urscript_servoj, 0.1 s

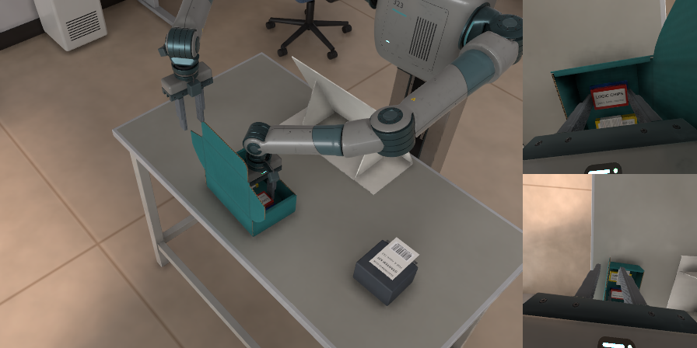R joints 102 36 -105 74 -79 86 -45, 725 -291 240, 0 0 -100, -99 14 0, 44. L joints 81 -1 -103 60 -92 74 -36, 680 -72 30, 0 0 -100, 99 -15 0, 79. Torso joints 757. Base. Camera 1396 643 1285, -48 -47 -75, -71 71 1
servoj([1.7829, 0.6227, -1.8242, 1.2915, -1.3740, 1.4940, -0.7865]) # right
rq_move(167) # right
servoj([1.4217, -0.0166, -1.7945, 1.0453, -1.5993, 1.3000, -0.6366]) # left
rq_move(97) # left
set_torso([0.757])
set_base([0.000, 0.000, 0.0000])

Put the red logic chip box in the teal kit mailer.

servoj([1.4222, -0.0139, -1.7943, 1.0485, -1.5987, 1.3004, -0.6357]) # left
rq_move(109) # left
set_base([0.000, 0.000, 0.0001])
